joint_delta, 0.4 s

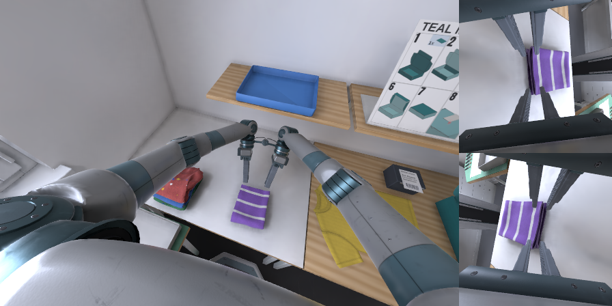R joints 54 3 -66 41 77 -102 -56, 556 -36 836, -59 11 -80, 81 6 -59, 22. L joints 52 10 -64 50 79 -102 -48, 550 74 836, -58 -17 -80, -80 -5 59, 25. Torso joints 871. Base. Head 18 52. Camera 129 24 1589, 58 19 -79, 31 -95 0

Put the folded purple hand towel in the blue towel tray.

R478561513619499508550503 L492514500544493507520520 B500500500
